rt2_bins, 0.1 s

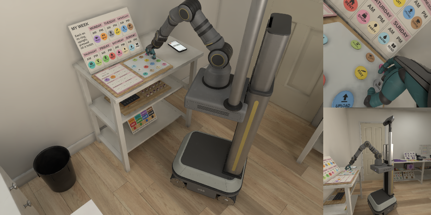R 526 -172 25, 0 0 -100, 85 -52 -1, 26, tips 14 13 91, 13 65 92, 5 37 62. Base. Camera -86 1085 877, 29 -67 -68, -92 -39 -1

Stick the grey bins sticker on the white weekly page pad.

0 128 128 128 128 128 128 173 128 128 128 128 128 128 128 128 128 128 128 128
